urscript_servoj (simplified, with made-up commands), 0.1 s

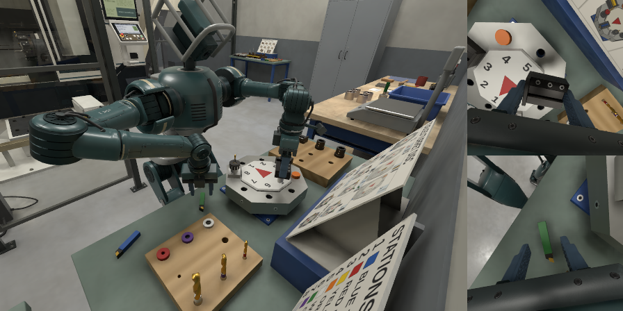R joints 110 63 -125 139 -85 66 119, 265 -194 856, -15 17 -97, 75 66 0, 52. L joints 96 1 -82 69 93 -100 93, 485 -51 984, -1 0 -100, 42 -91 0, 63. Torso joints 335. Base. Camera 687 -593 1350, -51 69 -51, 79 61 4
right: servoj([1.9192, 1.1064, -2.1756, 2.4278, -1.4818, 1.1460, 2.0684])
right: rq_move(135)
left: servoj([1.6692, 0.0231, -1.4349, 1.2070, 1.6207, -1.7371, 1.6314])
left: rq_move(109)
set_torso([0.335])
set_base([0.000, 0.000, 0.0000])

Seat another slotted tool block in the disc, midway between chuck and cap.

right: servoj([1.9182, 1.1058, -2.1758, 2.4285, -1.4835, 1.1446, 2.0700])
left: servoj([1.6587, -0.0757, -1.4513, 1.1360, 1.6045, -1.7098, 1.8380])
left: rq_move(132)
